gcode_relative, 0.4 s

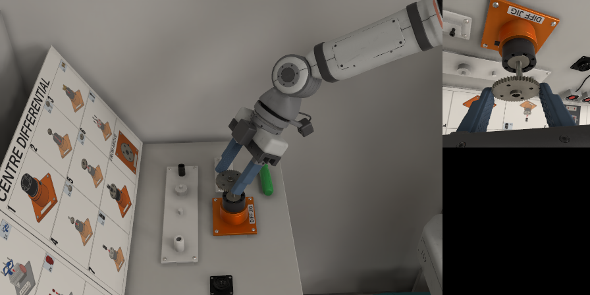R 588 -38 104, 52 26 -81, -45 89 0, 54. Base. Camera 595 675 794, 1 -76 -65, -100 0 -2

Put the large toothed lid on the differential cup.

G91 G1 X-5.0 Y2.8 Z-0.3 A0.0 B0.0 C0.0 S47.8
